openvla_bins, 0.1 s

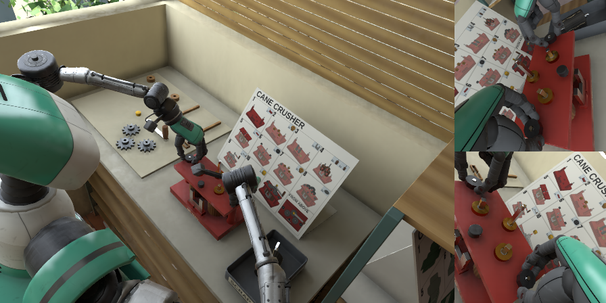R 22 132 905, -10 73 68, 28 -64 72, 22, tips 15 28 124, 24 65 126, 5 64 125, -10 41 58, -21 41 52. L -118 19 1007, -11 73 68, -98 -21 7, 21, tips 17 -28 124, 24 -63 125, 6 -65 125, -10 -41 57, -21 -41 52. Base. Camera 846, 9 -72 -68

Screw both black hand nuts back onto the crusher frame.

128 128 128 125 156 154 18 128 128 128 128 128 128 128 128 128 128 128 128 128 128 128 128 128 128 124 155 154 15 127 128 128 128 128 128 128 128 128 128 128 128 128 128 128 128 128 128
